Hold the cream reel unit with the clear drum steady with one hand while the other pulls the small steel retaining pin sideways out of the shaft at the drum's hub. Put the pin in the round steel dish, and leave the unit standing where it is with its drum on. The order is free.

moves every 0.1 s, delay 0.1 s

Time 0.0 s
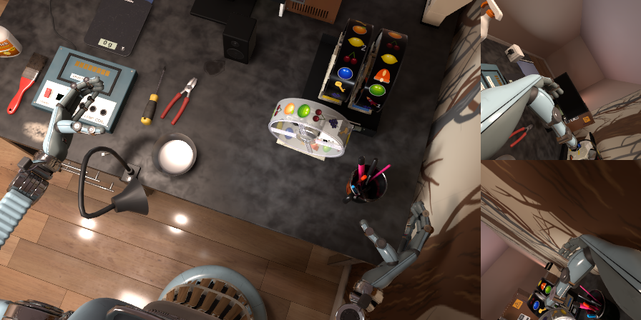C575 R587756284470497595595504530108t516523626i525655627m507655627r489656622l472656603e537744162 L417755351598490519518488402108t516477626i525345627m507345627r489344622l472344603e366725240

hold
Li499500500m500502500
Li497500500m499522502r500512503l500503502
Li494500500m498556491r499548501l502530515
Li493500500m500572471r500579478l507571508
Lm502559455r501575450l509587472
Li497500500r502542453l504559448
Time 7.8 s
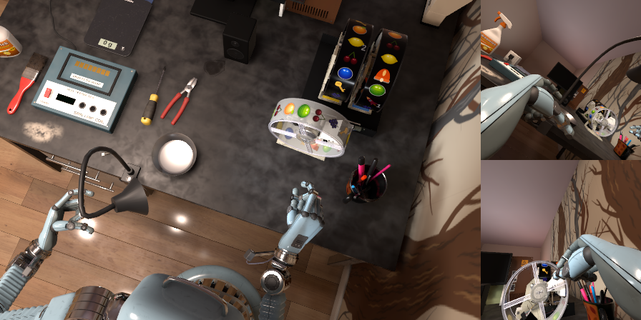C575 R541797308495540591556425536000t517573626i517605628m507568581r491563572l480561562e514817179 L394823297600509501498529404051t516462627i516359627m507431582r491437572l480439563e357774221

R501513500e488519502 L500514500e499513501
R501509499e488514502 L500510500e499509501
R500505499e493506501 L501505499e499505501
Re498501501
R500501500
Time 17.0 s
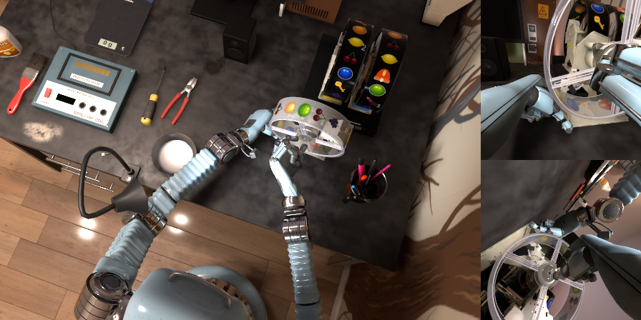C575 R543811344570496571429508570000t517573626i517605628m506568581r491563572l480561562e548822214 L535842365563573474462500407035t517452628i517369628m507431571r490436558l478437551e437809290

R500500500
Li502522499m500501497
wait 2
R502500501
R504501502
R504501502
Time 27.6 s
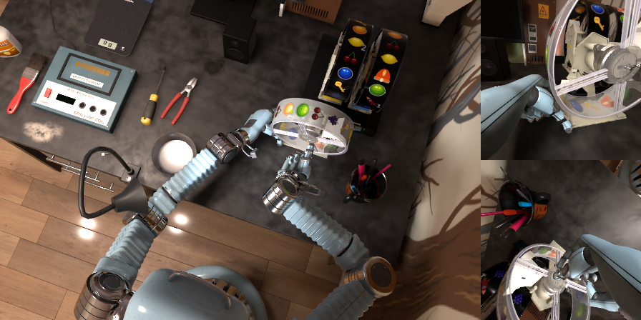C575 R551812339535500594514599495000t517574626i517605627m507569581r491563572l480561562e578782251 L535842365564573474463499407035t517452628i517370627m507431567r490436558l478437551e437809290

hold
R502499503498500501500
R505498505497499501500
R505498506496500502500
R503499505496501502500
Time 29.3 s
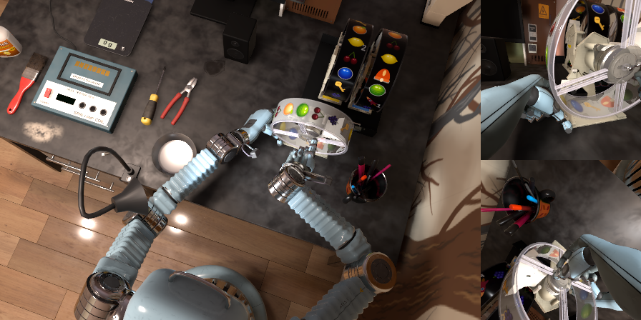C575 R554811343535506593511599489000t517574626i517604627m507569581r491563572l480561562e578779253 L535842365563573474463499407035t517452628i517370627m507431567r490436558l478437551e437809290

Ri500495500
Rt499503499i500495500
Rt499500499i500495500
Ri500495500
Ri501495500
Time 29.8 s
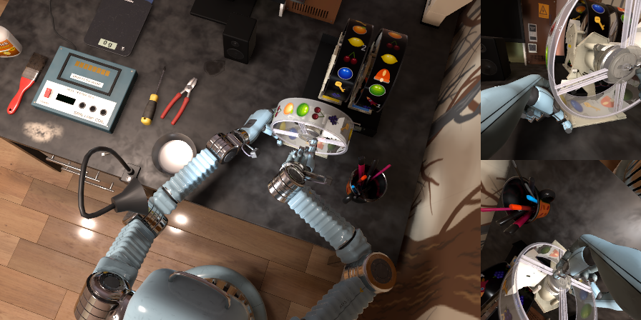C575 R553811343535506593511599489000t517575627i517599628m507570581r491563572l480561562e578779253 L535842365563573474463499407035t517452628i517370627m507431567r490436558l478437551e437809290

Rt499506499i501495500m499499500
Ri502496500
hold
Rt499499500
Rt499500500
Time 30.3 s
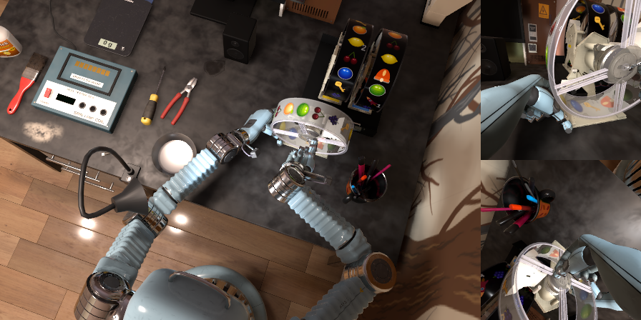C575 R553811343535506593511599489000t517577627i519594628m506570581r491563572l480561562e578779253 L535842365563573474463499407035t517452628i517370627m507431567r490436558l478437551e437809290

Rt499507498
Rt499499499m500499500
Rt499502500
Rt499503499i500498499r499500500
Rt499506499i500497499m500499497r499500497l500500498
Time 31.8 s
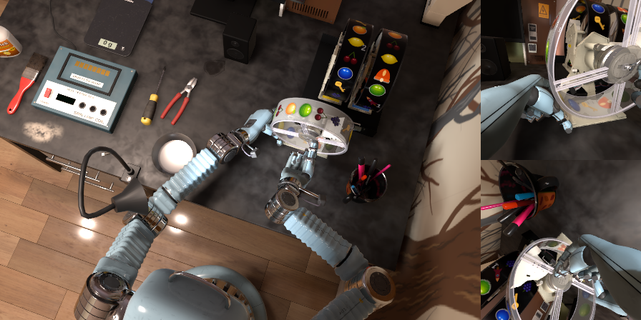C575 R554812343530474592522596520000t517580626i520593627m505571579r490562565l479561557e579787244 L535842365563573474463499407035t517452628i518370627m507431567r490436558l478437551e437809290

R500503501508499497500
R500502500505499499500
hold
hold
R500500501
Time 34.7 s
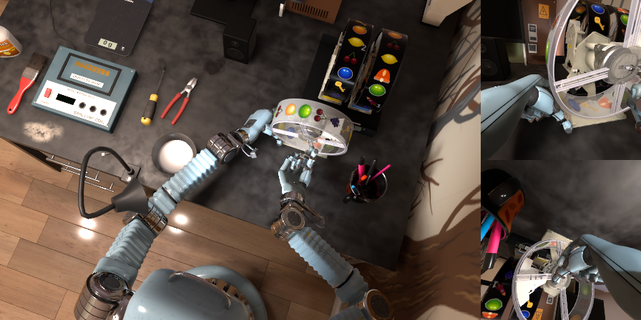C575 R552814339547464581488588545012t517564628i519616628m505569581r491562571l479560562e579796230 L535842365564573474463499407035t517452628i518370627m507431567r490436558l478437551e437809290

R498499498507501517500t500498499 Lt497489500i500513500
R498498499507501518500
R498498499506502518500m501499501
R498498499506502517500
R498499499506501517500i499500500m501499500
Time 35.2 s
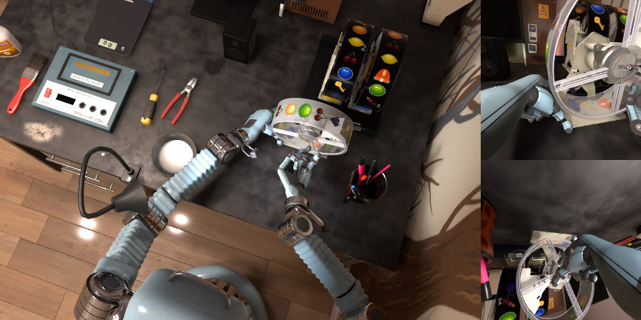C575 R552814337561473575462573557016t516561627i517617627m505569581r491563571l479560563e578800223 L535842365564573474463499407035t517452628i517370627m507431567r490436558l478437551e437809290

R499499499506501517500
R499498499506501517500
R499498499505501518500
R499498499505501518500
R500498499506501517500
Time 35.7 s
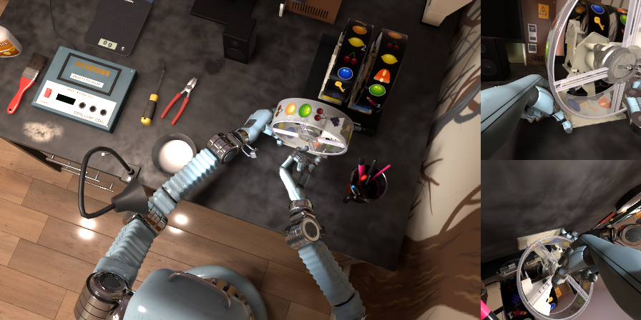C575 R552814337569488571442549565015t517561627i516617627m506568581r491563571l479560563e575804216 L535842365563573474463499407035t517452628i517370627m507431567r490436558l478437551e437809290

R500498500506500517500
R499498500505500518500
R500497500505501518500
R500497500506500517500
R500498500506500517500t499506499i500494500
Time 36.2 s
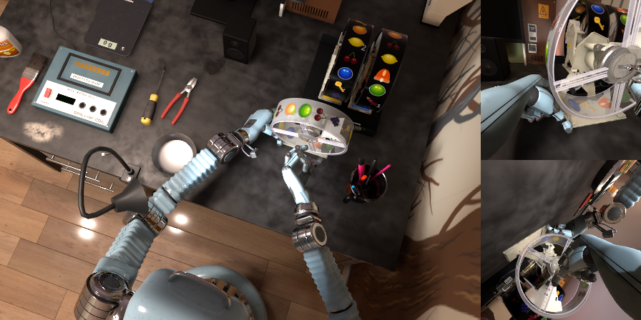C575 R552813336571505570431520569015t517561627i516617627m506568581r491563571l479560563e571809210 L535842365563573474463499407035t517452628i517370627m507431567r490436558l478437551e437809290

R500498500505500518500t499510501i500488500
R500498500505500517500t499512499i500488500
R501499500505500517500t500505501i501496500m500500499r500500499l501500499
R501498500506500517500i500497500m500500501r500501500l501500500
R501498500506499517500t499502500i500499500m500500501
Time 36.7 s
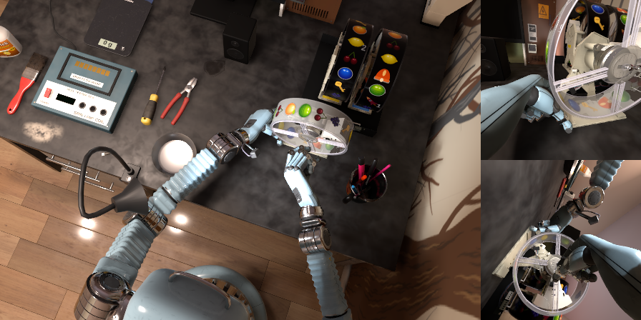C575 R552813336567521571429489570000t517571627i516607628m506568580r491563571l479560563e565814206 L535842365563573474463499407035t517452628i517370627m507431567r490436558l478437551e437809290

R502498500506499517500t499500499i500497499m501500498r500500498l501501499
R502498501506499518500t499499500i500498500m500501500r499500500l501501500
R501499501505499518500t498499500i500497500
R501498501506499517500t498499499i500499500
R502498501506500517500t498499500
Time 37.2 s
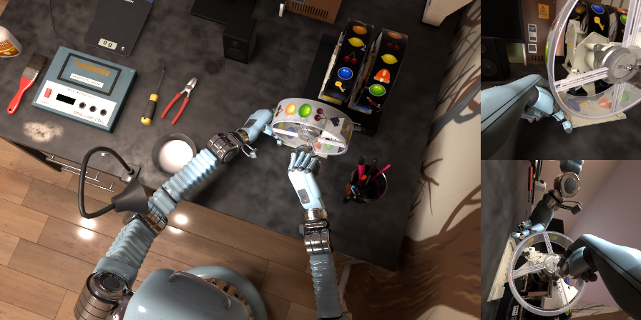C575 R552812336556535576437458565000t518572628i517606627m506567581r490563571l479561562e560817204 L535842365563573474463499407035t517452628i517370627m507431567r490436558l478437551e437809290

R502499501506500517500t499501499
R502499502506499517500
R502499502506499517500m501501500
R503499502507499516500t499500500
R503500503507499516500
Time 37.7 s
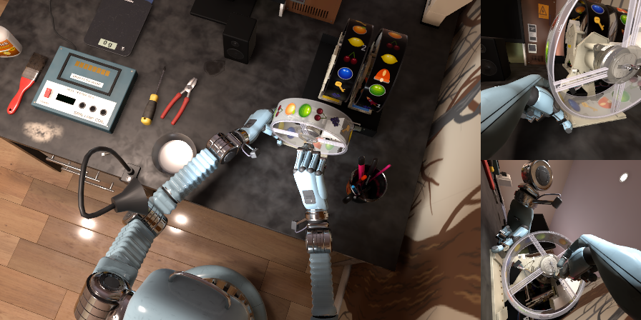C575 R553811337540542582457430557000t517574626i517606627m506567581r490563571l479561562e554820205 L535842365563573474463499407035t517452628i517370627m507431567r490436558l478437551e437809290

R503500504507499516500
R503499505506499514500
R502499506504499511500
R501500504502500506500
hold
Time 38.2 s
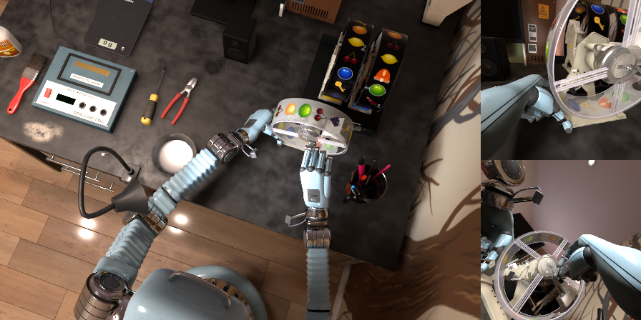C575 R554811340527541587476416548000t517574627i517606627m506568581r490563571l479561562e551822208 L535842365563573474463499407035t517452628i517370627m507431567r490436558l478437551e437809290

R500500500
R500500500500500500500
hold
R498500503500503499500
R497500505500505497500
R498501505500505497500
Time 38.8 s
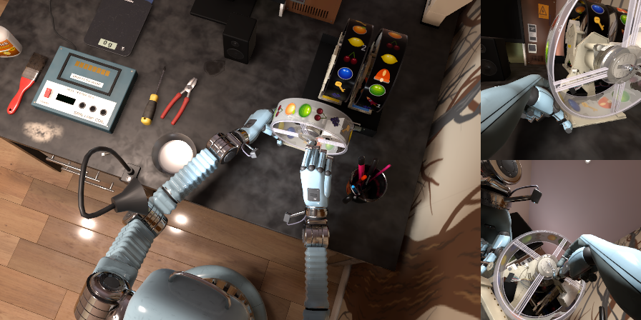C575 R554811341530541586477415548000t517574627i517606627m506568581r490563571l479561562e547823209 L535842365563573474463499407035t517452628i517370627m507431567r490436558l478437551e437809290

R499503504500505498500
R500503502
R500504500
R501504500
R501503500
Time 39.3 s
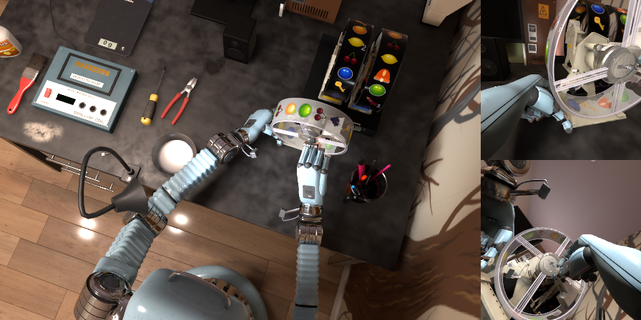C575 R554812342536540584478416549000t517574627i517606627m506568581r490563571l479561562e543824211 L535842365563573474463499407035t517452628i517370627m507431567r490436558l478437551e437809290

R500501499
R499501498
R499501498
R499501498
R499501498
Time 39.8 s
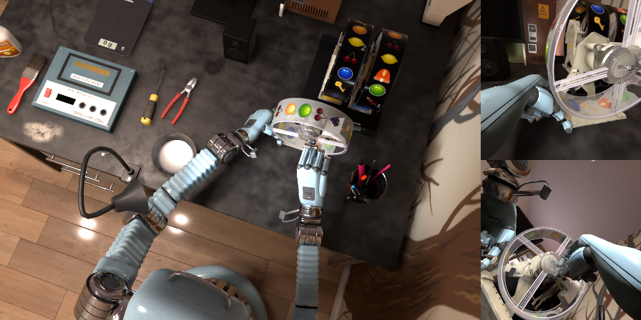C575 R554814341536540584478416549000t517574627i517606627m506568581r490563571l479561562e543824210 L535842365563573474463499407035t517452628i517370627m507431567r490436558l478437551e437809290

R500501498
R500500499i500498500
hold
hold
R500501499
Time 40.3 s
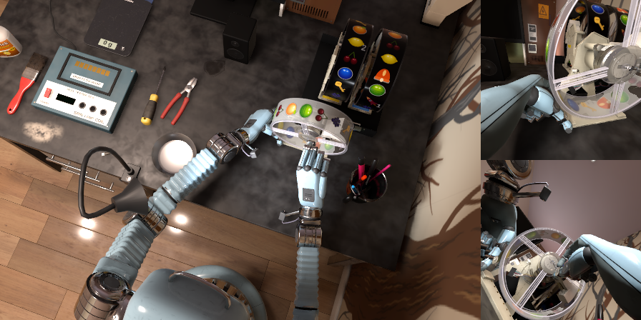C575 R554814340536540584478416549000t517574627i517605627m506568581r490563571l479561562e543824209 L535842365563573474463499407035t517452628i517370627m507431567r490436558l478437551e437809290

R500501498
R500501498
R500501498
R500501499
hold
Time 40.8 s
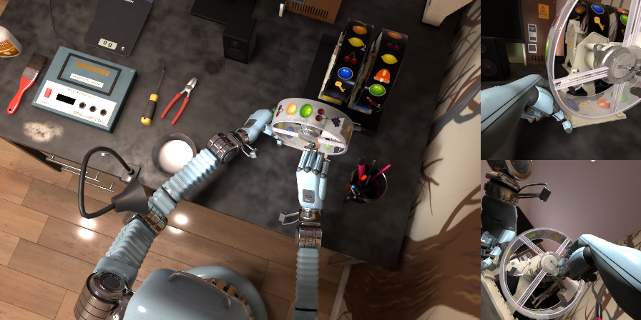C575 R554814339536540584478416549000t517574627i517605627m506568581r490563571l479561562e543825208 L535842365563573474463499407035t517452628i517370627m507431567r490436558l478437551e437809290

hold
R500498500502500503500
R500497500503500508500t499504500i500496500
R500496501504501512500t499505500e491503503
R500496502505502514500i500495500e487504506
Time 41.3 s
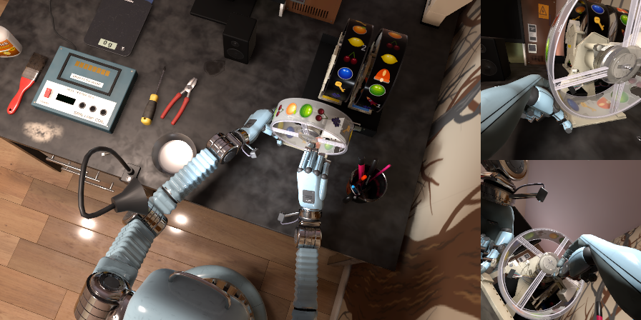C575 R554814339533540585483414547000t517574627i517605627m506568581r490563571l479561562e542825208 L535842365563573474463499407035t517452628i517370627m507431567r490436558l478437551e437809290

R500496503506502514500t498500499i500495500e483504507
R501497504505502513500t499504499i500499500
R501499504503501509500t498506498i500498499m500498498r500500498l501500499
R501500504502500505500t498500500i500497500m500499500r500499500l501500500
R501500503t498503499r500500501
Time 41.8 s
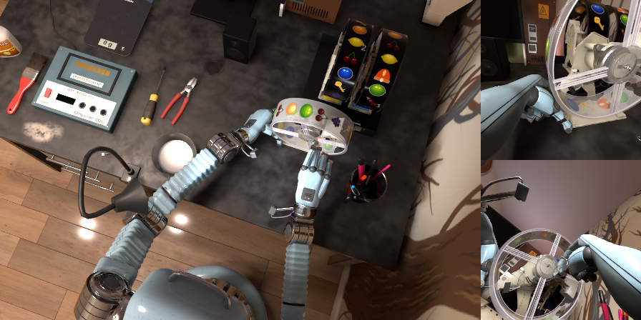C575 R554812341526539588506408539000t518577627i517603627m506570581r490563571l479561562e534826212 L535842365563573474463499407035t517452628i517370627m507431567r490436558l478437551e437809290

R501500503t498504499i500498500m500498499r500500499l501500500
Rt499503499i501497500m500499500r500500501l501500501
Rt499504499
Rr500500501
Rl501500500
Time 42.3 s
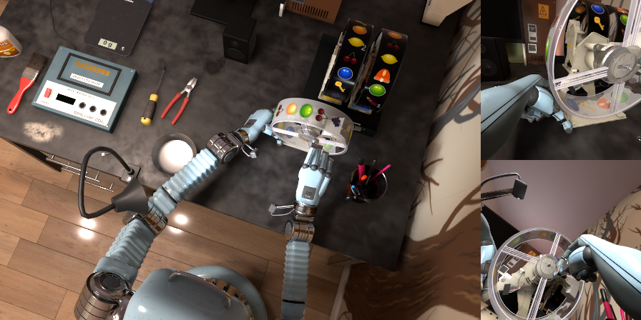C575 R554812342526539588507408539000t518577627i518601628m506570581r490563572l479561563e535826213 L535842365563573474463499407035t517452628i517370627m507431567r490436558l478437551e437809290

Rm500498500 Lt498492500i501510500
R499501498499501499500 L498501500t499497500i500503500
R498502495497501498500 L498499500t500501500i500499500l500500501
R498502493495500497500 Lt500504500i500497500l500500501
R498502492494500496500t498498500i499505500 L499498501t499506500i500496500l500500499
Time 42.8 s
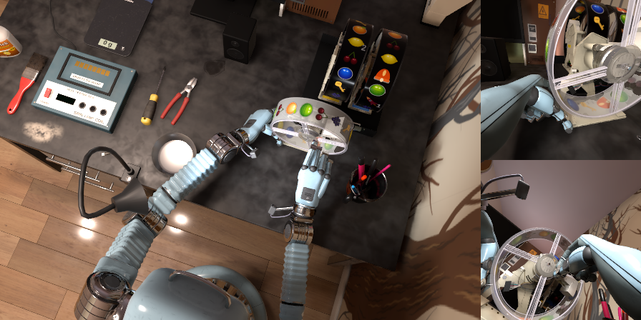C575 R554813340527542586504410543000t518578627i518600628m506570581r491563572l479561563e533827211 L535841365563573474463500407037t518453628i517367627m507431567r490435558l478437551e437809290

R498503491492500495500t498491502i499512500 L499497501t499510499i500492500m500502505r500503504l501502504
R497503492490500494500t499493500 L497496501t499507499m500500505r501503506l501500504
R498504493489501494500 L494493502i499497500m500500510r500499507l502501507
R499505494489501494500t499497499 L490489503t499500500r500500505l501500503
R500506494489500493500t498494500 L485485505m500499504l501500502
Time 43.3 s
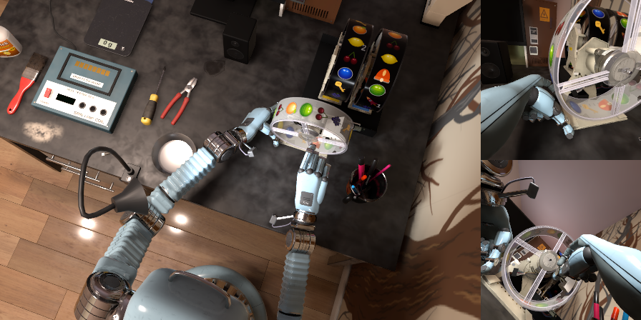C575 R553816336533555577496419559002t517571627i517612628m506568581r491563572l479561563e529827205 L532838366563573475463500407049t517461627i516360627m507432576r491437565l479438558e434809290

R501506494490500493500t498492501i499500500 L481481505m500499503r500500503l501501504
R501507495490500494500t499494500 L475478501501500500500m500500504r500500503
R500507496489501494500t500505498 L470477495504500499500t500494500i500506500m500500505r500499505l501501504
R501507496489501493500t500504498 L468478489507499498500t500488500i500512500
R502508496489500493500 L468480483510499498500t500488500i500512500
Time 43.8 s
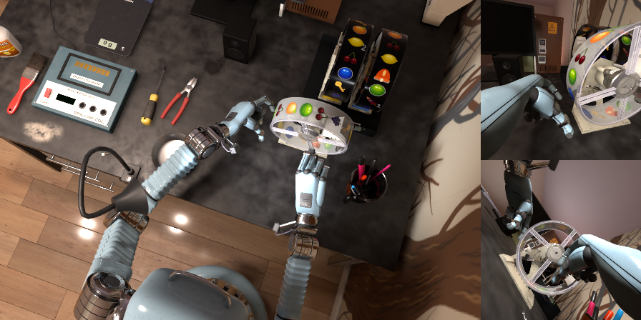C575 R554820333542564564486435574009t517565627i516612628m506569581r491563572l479561563e527828203 L518827366565574480464506407040t517455628i516366627m507431581r491437571l479440562e421811288

R502508496489500494500 L470484476513499498500t499488500i500512500
R502507496490501494500 L471489470515498497500t499488499i500512500
R502507496490501493500 L472493464515498496500t499488499i500512500
R502507496489501493500 L474495461514498497500t500488499i500512500
R502508496489501494500e507500503 L476498459514498497500t499489501i500512500
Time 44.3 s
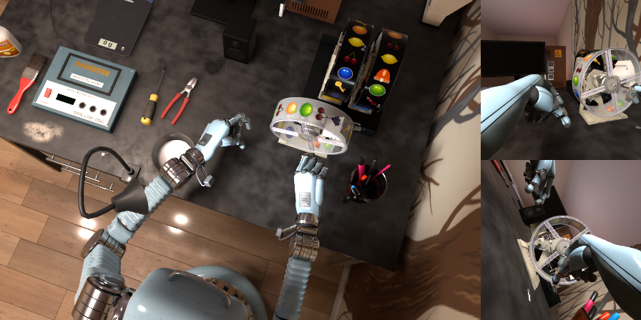C575 R556825330551570549480454586009t517565627i516612628m506569581r491563572l479561563e526828204 L502821350568573503469533411013t517438627i516386627m507430582r491437572l479440563e406820264

R502508497489500494500e515499501 L477500459515499497500t500489499i501512500
R503508497489500494500e517498502 L478502459515499497500t499492499i500505500
R502508497489501494500e518497503 L478504460515498497500i501505500
R503508498489501493500e518497505 L479506460515498496500i501505500
R503508498489500493500e513497507 L481508460514499496500i500505500
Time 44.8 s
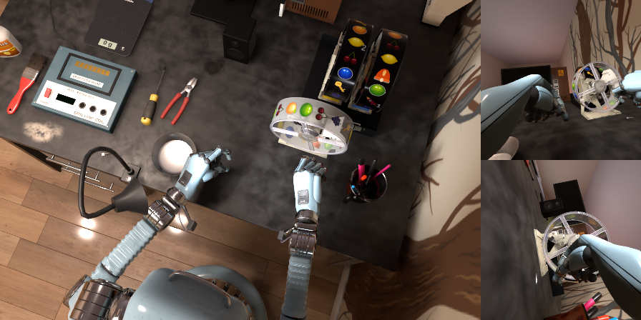C575 R558830327560572534477475594009t517565627i516612628m506569581r491563572l479561563e535827206 L489821329571565526475558423000t518427627i517395627m507431582r491437572l479440563e396821234

R503508499489500494500e508498509 L481510461514499497500i500503500
R503508500489500494500e506499511 L481512461515498497500t499498499i499500500
R503509500489501493500e505499512 L482516461515498497500t499499500i500501500
R503509501489501493500e505498513 L483519461514498497500
R504509501489500494500e505498514 L484521462514498497500i500502500
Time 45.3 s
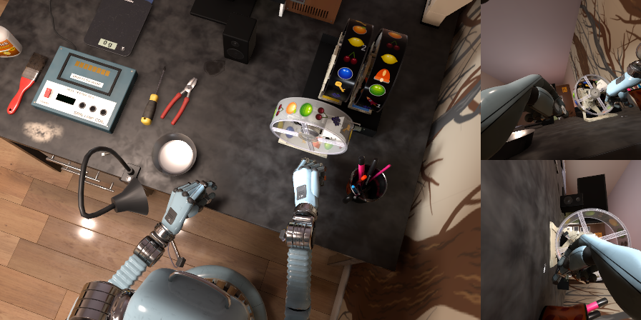C575 R560835327570569518476499597009t517565627i516612628m506569581r491563572l479561563e539826212 L479828308573552545481578441000t518423626i517397628m507432582r491437572l479440563e393815212

R504509501490500494500e504498514 L486522463515498497500
R504508502491501495500 L489522465514499497500t498500500
R503508502493501496500 L490522469512499497500
R502506501496500497500 L492519475510499498500
R502504500 L495515481508500499500
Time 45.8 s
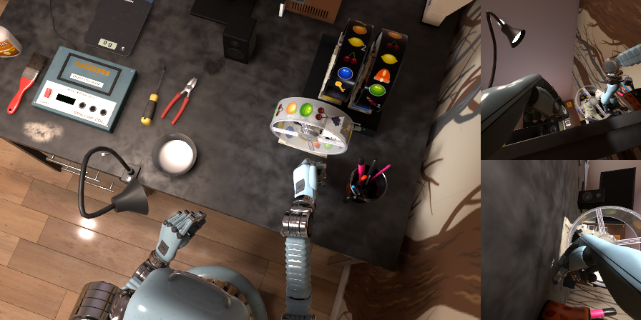C575 R562839327576565508477515596009t517565627i516612628m506569581r491563572l479561563e540825218 L472837293573536558487591460000t518423627i517397628m507432582r491437572l479440563e397814206

R502502500 L498509489504500499500
hold
hold
hold
R499503500
R499507500
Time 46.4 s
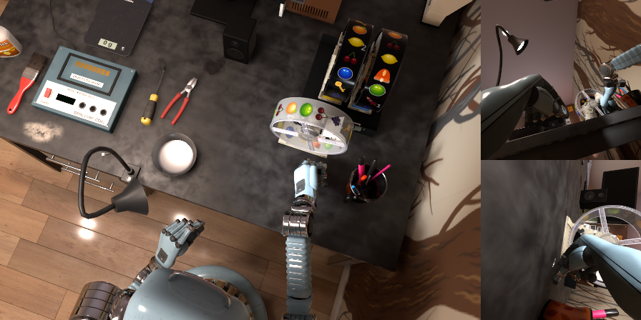C575 R563840327576564508477515596009t517565627i516612628m506569581r491563572l479561563e540825218 L471840289574532560488593464000t518423627i517397628m507432582r491437572l479440563e399815206

R499507500
R500506500
R500504500499500500500
Ri500501500
hold
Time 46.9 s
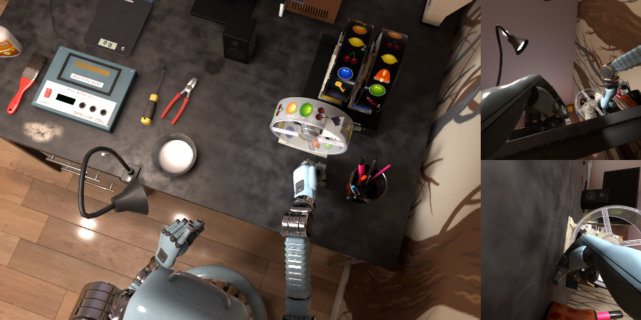C575 R562842327576564508477515596008t517565627i516611627m506569581r491563572l479561563e540825217 L471840289574532560488593464000t518423627i517397628m507432582r491437572l479440563e399815206

hold
R497503498499498501500i501502500
R493503497499497501500
R489503495499495500500
R486503494499493500500
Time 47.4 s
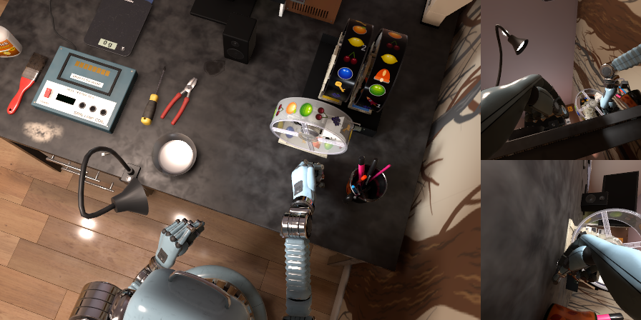C575 R560842327576565510474515595009t517565627i516613627m506569581r491563572l479561563e540825217 L471840289574532560488593464000t518423627i517397628m507432582r491437572l479440563e399815206

R484503493499493500500
R484503493499493500500i500500501
R486503494499494500500
R489503495499495501500
R493503497499496501500
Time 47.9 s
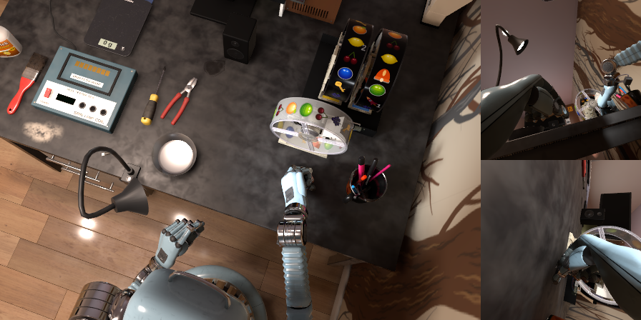C575 R552842324574564520462515591009t517565627i516612627m506569581r491563572l479561563e542825211 L471840289574532560488593464000t518423627i517397628m507432582r491437572l479440563e399815206

Ri501501501
R500503499499500500500
Rt500501500
hold
R499503499
R495503499499497500500
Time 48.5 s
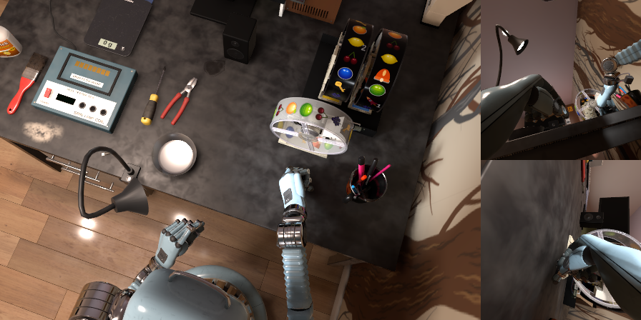C575 R551842324574564521461515591009t517565627i516612628m506569581r491563572l479561563e542825211 L471840289574532560488593464000t518423627i517397628m507432582r491437572l479440563e399815206

R489504499499493500500
R483504498499489500500
R478504498499486500500i501501500
R476504498498485500500
R477504498498485501500
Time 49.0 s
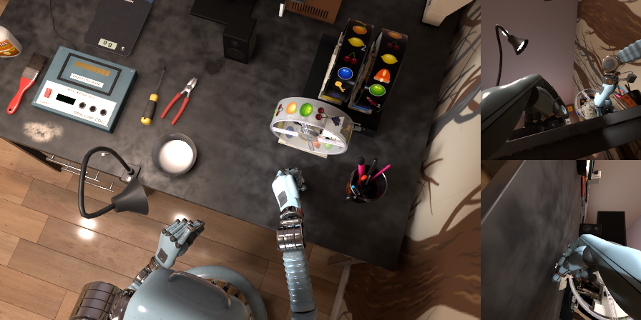C575 R544842324570564532448515584008t517565627i516612628m506569581r491563572l479561563e547823209 L471840289574532560488593464000t518423627i517397628m507432582r491437572l479440563e399815206

R478504498499485501500i500502500
R478504497499484500500
R479503497498484500500i500503500
R479503497498484500500
R480503497499484500500
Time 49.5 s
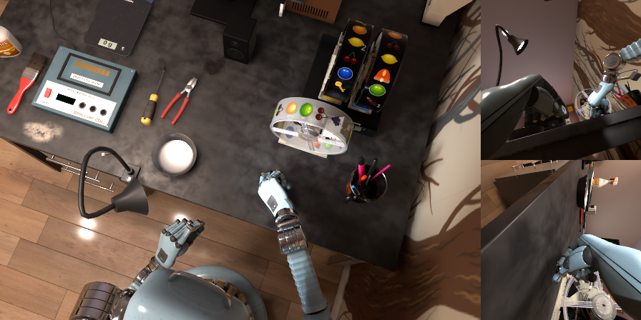C575 R532842324559564550427516566008t517565627i516611627m506569581r491563572l479561563e557819209 L471840289574532560488593464000t518423627i517397628m507432582r491437572l479440563e399815206

R481503496499485500500
R482503496499485501500i500503501
R482503496499484500500e517487509
R483503496498484500500
R483504495498485500500
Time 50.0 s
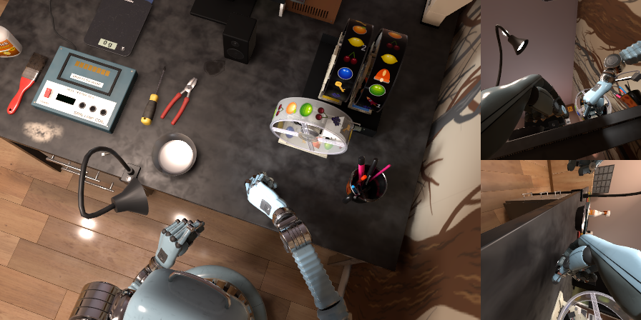C575 R520842323540564566410516540009t517565627i516612627m506569581r491563572l479561563e569811214 L471840289574532560488593464000t518423627i517397628m507432582r491437572l479440563e399815206

R484504495499485500500
R484504494499484500500
R485504494499484500500
R486504494498484500500
R486504494498484499500
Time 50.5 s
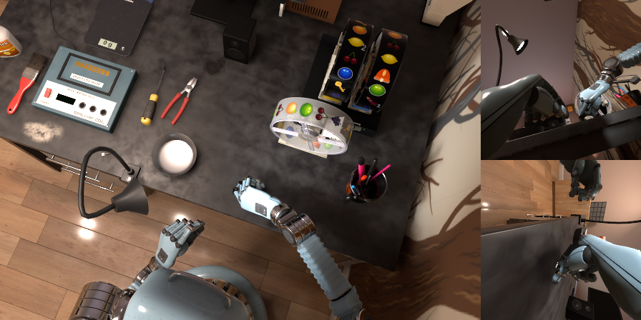C575 R510842321520564575402516513008t517565627i516612627m506569581r491563572l479561563e576802222 L471840289574532560488593464000t518423627i517397628m507432582r491437572l479440563e399815206

R487504494499485499500
R487504493499485500500
R487504492498484499500
R488504492498484499500i501503501
R488504492499484499500
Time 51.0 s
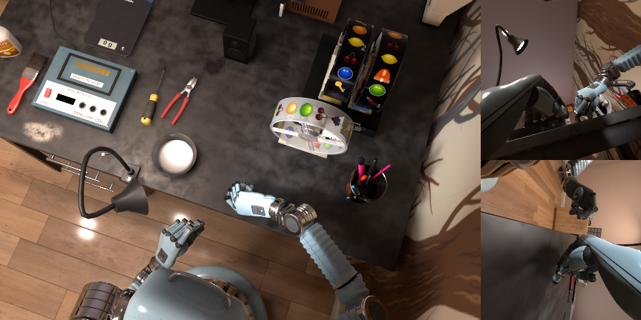C575 R503842318501564577402516488008t517565627i516612627m506569581r491563572l479561563e578798228 L471840289574532560488593464000t518423627i517397628m507432582r491437572l479440563e399815206

R489504491499484499500
R489504491499485500500
R489504491499485500500
R490504491499484499500i500504501
R491504491499485498500
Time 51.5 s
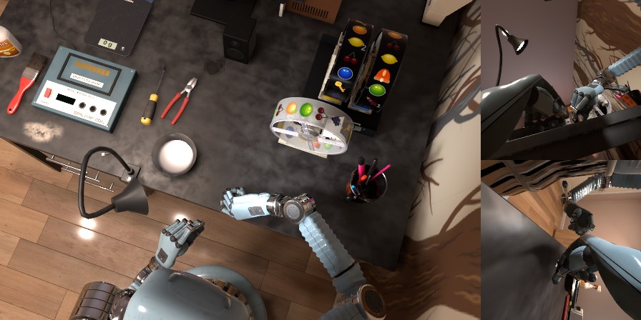C575 R496842313477564573411516458008t517565627i517612627m506569581r491563572l479561563e575798236 L471840289574532560488593464000t518423627i517397628m507432582r491437572l479440563e399815206

R493504491499488499500
R494504493499490499500
R496504495500493499500
R497504496500496499500
hold
